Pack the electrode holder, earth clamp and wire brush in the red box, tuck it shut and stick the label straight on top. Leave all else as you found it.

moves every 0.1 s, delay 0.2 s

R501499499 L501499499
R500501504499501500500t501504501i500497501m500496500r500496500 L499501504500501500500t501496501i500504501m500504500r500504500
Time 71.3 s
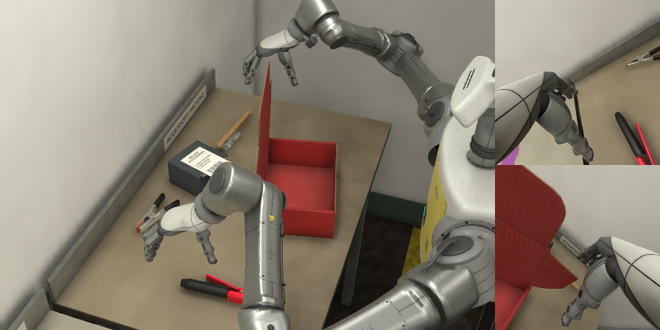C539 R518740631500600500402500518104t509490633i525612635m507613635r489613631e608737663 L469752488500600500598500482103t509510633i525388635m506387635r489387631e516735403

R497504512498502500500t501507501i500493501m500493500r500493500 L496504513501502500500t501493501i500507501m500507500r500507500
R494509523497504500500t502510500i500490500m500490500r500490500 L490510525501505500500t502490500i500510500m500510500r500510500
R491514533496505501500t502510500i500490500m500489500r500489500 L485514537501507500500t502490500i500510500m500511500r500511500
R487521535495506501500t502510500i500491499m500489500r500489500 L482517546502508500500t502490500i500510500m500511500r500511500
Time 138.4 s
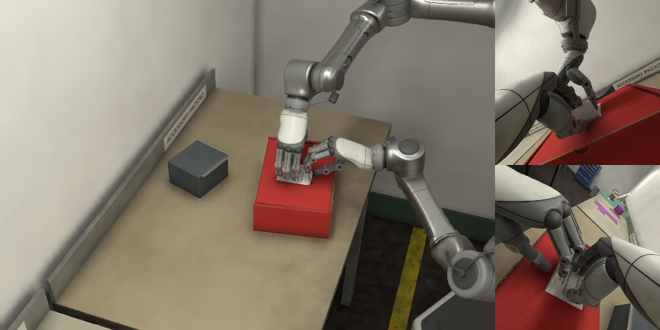C539 R531771579496600501476500403034t514525634i525575636m506576635r489577631e598697661 L544769578430571512571571496016t516466634i525434636m506434636r489433632e625772490

L506497498
Ri500508501 L507497498m500502499r499502499
L506498498
L506498499r500501500
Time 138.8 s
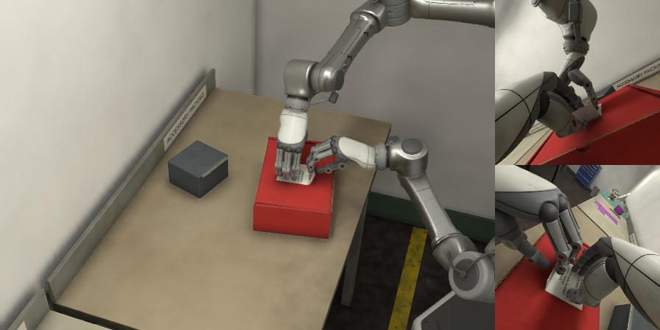C539 R531771579496600501476500403034t514525634i525575636m506576635r489577631e597697661 L546768577430571512571570497014t516465634i525434636m506434636r488433631e626773490

L507498499r501500500
L508498498
L510498498
L513498497
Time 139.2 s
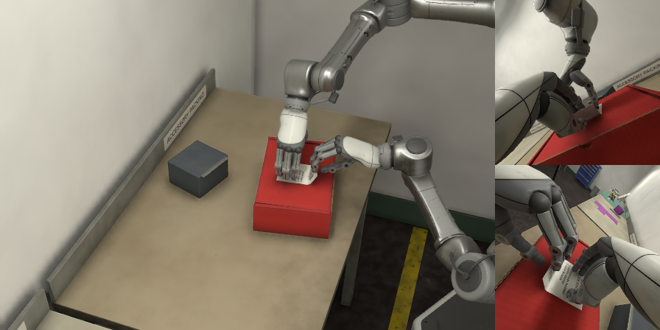C539 R531771579496600501476500403035t514525634i525575635m506576635r489577631e597697661 L548768577430571512571571497015t516465634i525434636m507432636r488433631e627774490

Ri501508501 L512498498i500503499m500506498
Ri501508501 L507499498m500505498
Ri501508501 Lm500501500
L500500499m500499500
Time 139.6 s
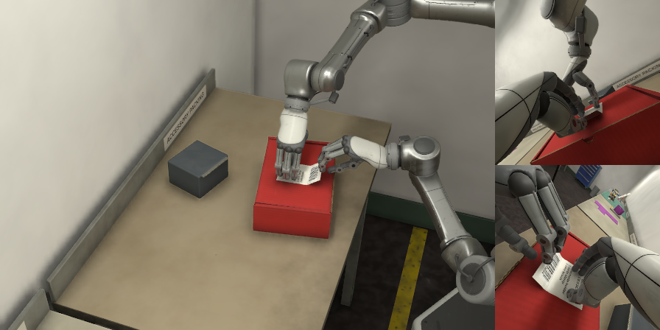C539 R531772579496600501476500403035t514525634i525576635m506576635r489577631e598697661 L552767576430571512571571497014t516465634i525434636m507435635r489434631e630775489

Li500499500m500498501
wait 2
L500500500
Rt500500501 L499500500
hold
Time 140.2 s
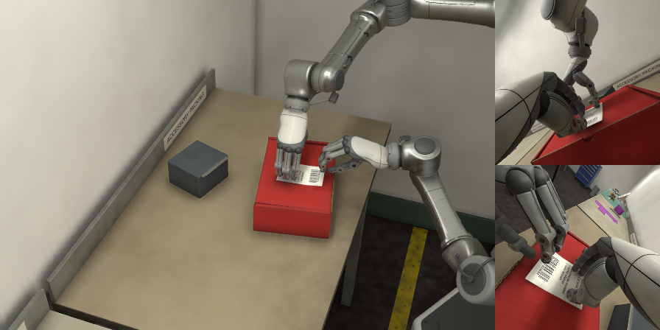C539 R531772579496600501476500403035t514525634i525576635m506576635r489577631e597697661 L552767576430571512571571497014t516465634i525434635m507434635r489434631e630775489

L500499499
hold
L502499498t500502500i500498500m500498500r500498500
Rt500499500i500507502 L507497495t499505500i500495500m500494500r500494500e501498494
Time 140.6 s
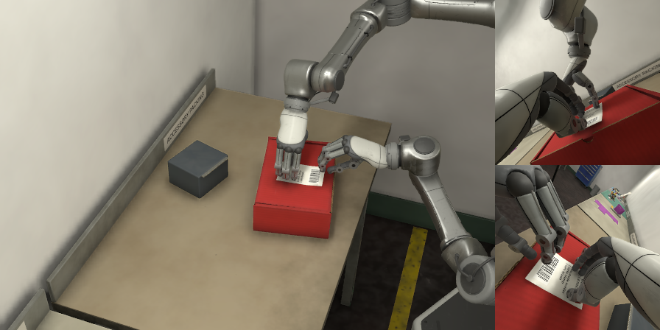C539 R531771579496600501476500403035t514526635i525577635m506576635r489577631e597697661 L552767576430571512571571497014t516465634i525434635m507434635r489434631e630775489

R501504500 L513495489t499508500i500492500m500491500r500491500
R502497500 L517491477t498510500i500490500m500489500r500489500
R506491499i500507501 L519488465t499508500i500492500
R519489496i500504500 L516485455e512497461
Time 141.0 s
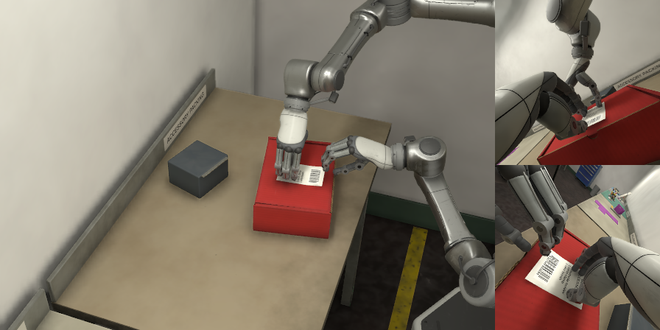C539 R531771579496600501476500403035t514525635i525577636m506576635r489577631e597697661 L555766573430571512571571496027t515471634i525428635m507427635r489427631e631775487

R534491494i500495499 L512484451e510493455
R536498495i500493499 L509485451e510490455
R529504496i500494499 L508486455e511489458
R516511498 L505489465e509490468
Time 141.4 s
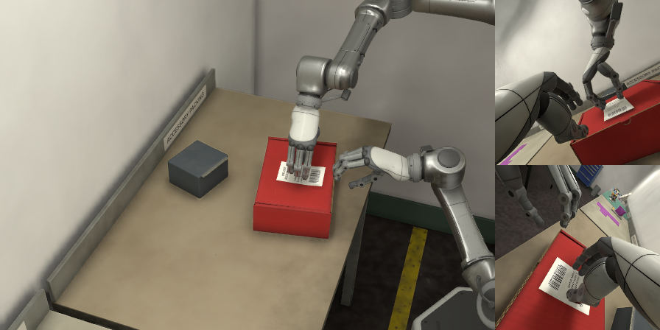C539 R540768578495600502476501403037t514525635i525581636m506576635r489577631e599694665 L561760555430571512571570496039t514477634i525422635m507421636r489421631e637774472

R506514499 L503493476e506492478
R501510500 L502497488
hold
hold
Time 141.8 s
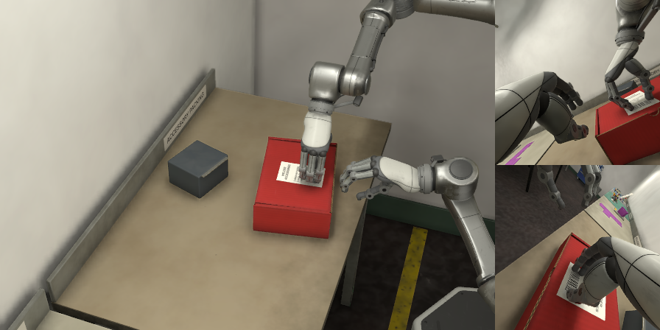C539 R545772577496600502476501403035t514525635i525575635m506576635r489577631e601695668 L563756542430571512571570496039t514477634i525422635m507421636r489421631e641770458

R501502501t500499499i500503500m500501500r500501500
R501495501t499495499i500507500m500505500r500505500 L500499500
R501486503t499491499i500510500m500507500r500507500
R502473510t499494500
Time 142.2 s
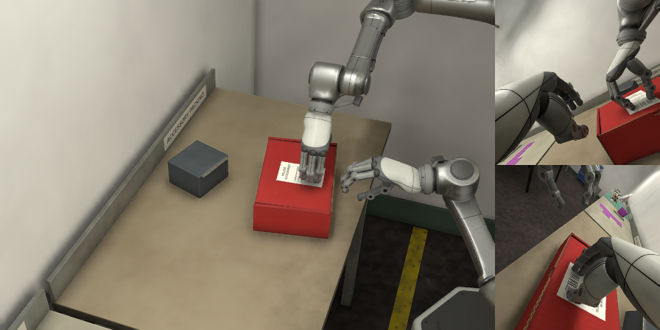C539 R545772577496600502476501403036t514525634i525576635m506577635r489577631e601696668 L563756542430571512571570497039t514477634i525422635m507421636r489421631e641770457

R503466521500500499500i500502500
R505467534500500498500e514476521 Le500500500
R506471542500500498500e518478525
R505474544500500498500e520482524
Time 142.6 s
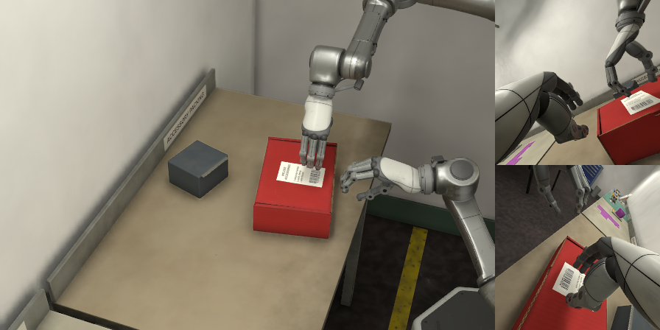C539 R546761583496600502476501403050t513518634i525585635m506583635r489584631e604690672 L563756541430571512571570497039t514477634i525422635m507421636r489421631e641770457

R505476541500500497500
R504481532
R503487522
R502494511
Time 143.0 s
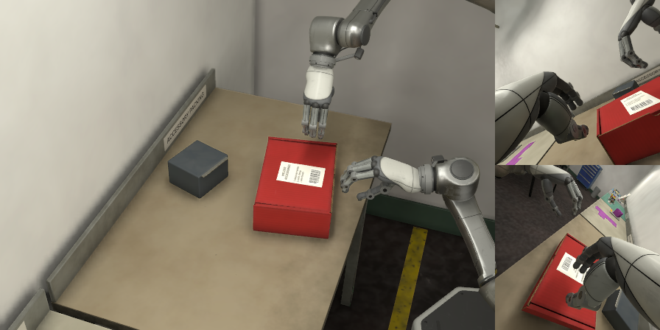C539 R548752598499600502476501403050t513518634i525584635m506584635r489584631e612682683 L563756542430571512571570497039t514477634i525422635m507421636r489421631e641770457

hold
R501499500
hold
hold
hold
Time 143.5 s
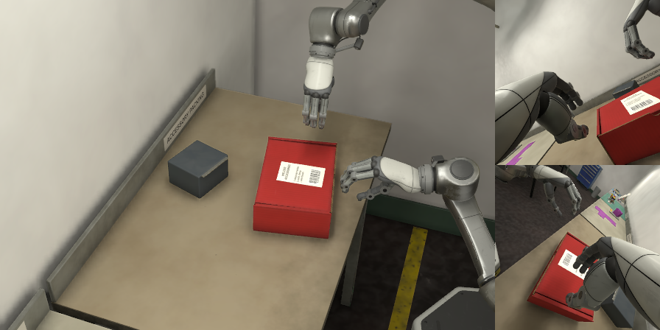C539 R548749604500600502476502403050t513518634i525584635m506584635r489584631e616680686 L563756542430571512571570497039t514477634i525422635m507421636r489421631e641770457

hold
hold
R502499500
hold
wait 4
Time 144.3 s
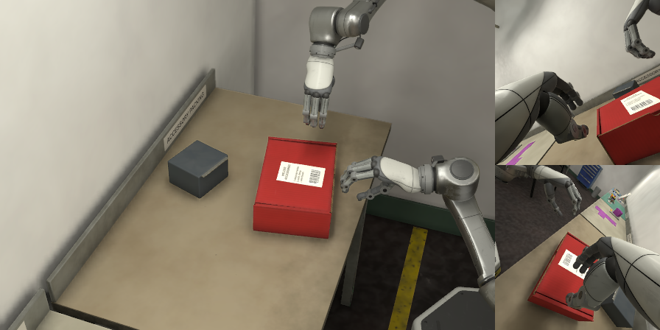C539 R548749605500600502476502403050t513518634i525584635m506584635r489584631e616680686 L563756542430571512571570497039t514477634i525422635m507421636r489421631e641770457

hold
hold
hold
hold
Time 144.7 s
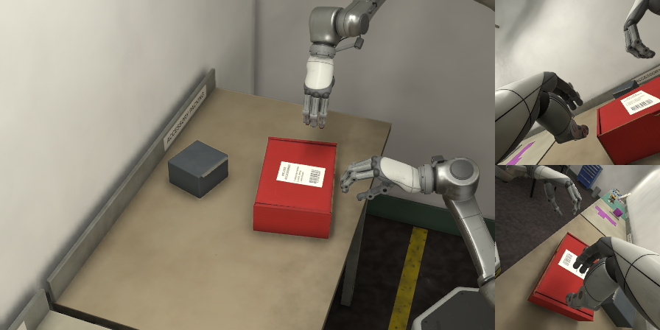C539 R548749605500600502476502403050t513518634i525584635m506584635r489584631e616680686 L563756542430571512571570497039t514477634i525422635m507421636r489421631e641770457

hold
hold
hold
hold
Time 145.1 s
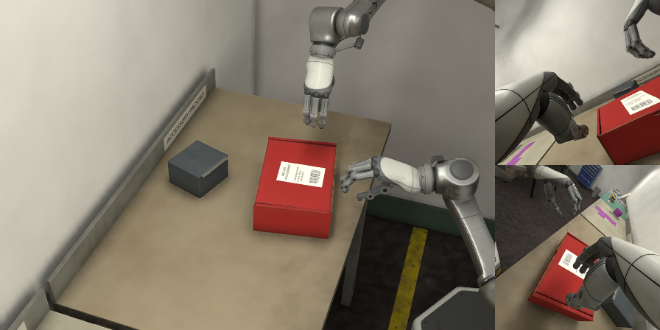C539 R548749605500600502476502403050t513518634i525584635m506584635r489584631e616680686 L563756542430571512571570497039t514477634i525422635m507421636r489421631e641770457

done
